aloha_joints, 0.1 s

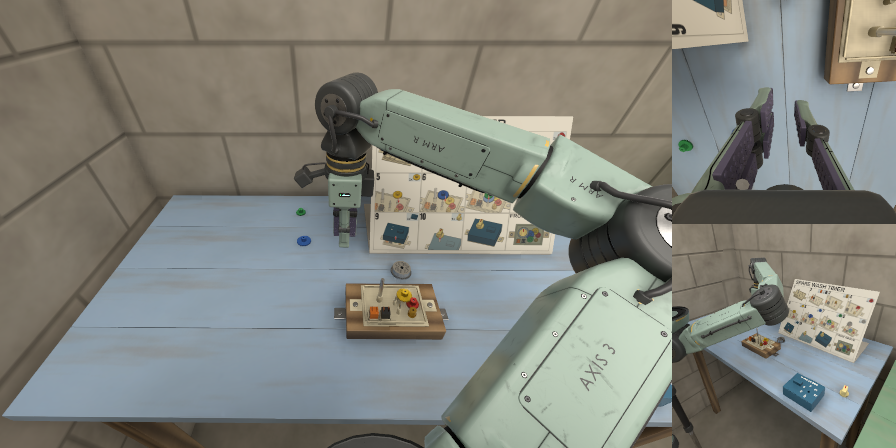R joints 39 110 -73 111 -65 98 -30, 619 153 105, -1 -1 -100, -96 -28 1, 21. Torso joints 560. Base. Camera 235 29 478, 71 26 -65, 35 -94 0
[0.679, 1.917, -1.280, 1.939, -1.137, 1.707, -0.518, 0.18, 0.560, 0.000, 0.000, 0.000]

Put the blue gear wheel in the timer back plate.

[0.510, 1.901, -1.345, 1.821, -1.196, 1.697, -0.644, 0.18, 0.559, 0.000, 0.000, 0.000]
